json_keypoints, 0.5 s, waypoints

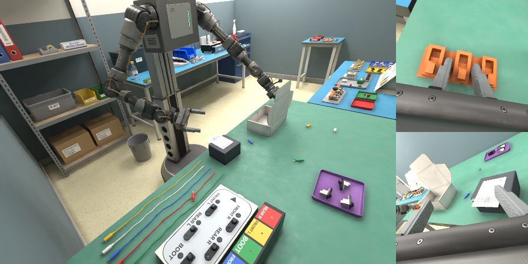R 450 -333 158, 92 36 -11, 31 -89 -33, 110. L 698 318 22, 74 -10 -67, -14 -99 0, 36. Base. Camera 966 -1007 645, -53 65 -54, 82 57 -11
{"right": {"points": [339.5, -377.1, 171.6, 430.1, -275.3, 179.6, 470.8, -391.3, 137.3]}, "left": {"points": [609.7, 330.0, 101.5, 694.5, 290.2, 21.5, 702.1, 345.5, 21.5]}, "base": [0.0, 0.0, 0.000]}

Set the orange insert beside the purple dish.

{"right": {"points": [339.6, -377.1, 171.7, 430.1, -275.3, 179.7, 470.9, -391.3, 137.4]}, "left": {"points": [610.7, 330.2, 100.7, 696.3, 297.6, 20.7, 702.0, 336.9, 20.7]}}
